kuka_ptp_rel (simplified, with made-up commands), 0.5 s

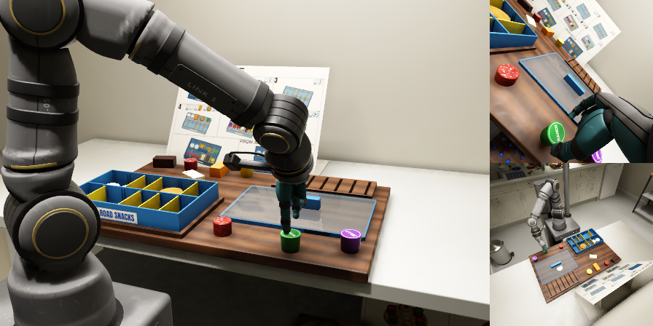R joints 35 0 -24 126 47 45 -91, 321 -249 75, 0 0 -100, 100 0 0, 30, tips 13 10 105, 13 69 106, 6 36 62. Torso joints 492. Base. Camera -365 -441 406, 88 35 -31, 36 -93 -2

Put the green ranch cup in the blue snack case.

PTP_REL {A1 0.25, A2 2.76, A3 -0.17, A4 1.75, A5 4.78, A6 -2.00, A7 -5.69}
GRIP(24.0)
SET_thumb({thumb_x 0.1, thumb_y 4.9, thumb_z 0.0})
SET_index({index_x 0.0, index_y -5.2, index_z 0.0})
